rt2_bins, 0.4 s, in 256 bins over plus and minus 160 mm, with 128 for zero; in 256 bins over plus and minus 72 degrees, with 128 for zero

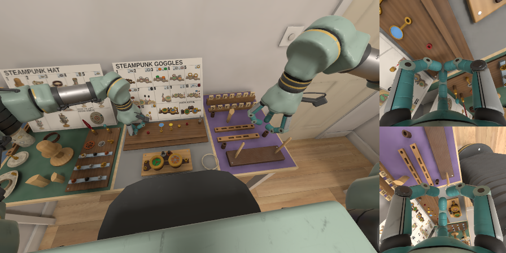R 344 -290 1034, 0 0 -100, -67 74 0, 16, tips 0 -16 132, 14 8 132, -14 8 133. L 513 179 871, 1 0 -100, -100 8 -1, 6, tips 0 11 132, 10 -6 132, -9 -5 133. Base. Head -8 52. Camera 100 -11 1385, 61 -9 -79, -14 -99 0

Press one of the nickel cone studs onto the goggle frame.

0 128 128 128 128 128 128 227 128 128 128 128 128 128 128 128 128 59 110 128 128 128 141 255 128 128 128 128 128 128 128 128 128 128 128 128 128 128
